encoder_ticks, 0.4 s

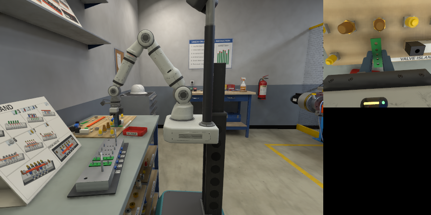R joints -7 28 124 0 28 5, 487 49 43, 0 0 -100, 3 -100 0, 21. Torso joints 527. Base. Camera 89 1102 347, 9 -98 -18, -100 -9 -2
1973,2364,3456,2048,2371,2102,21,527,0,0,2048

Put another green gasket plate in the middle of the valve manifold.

1973,2341,3453,2048,2399,2102,9,527,0,0,2048
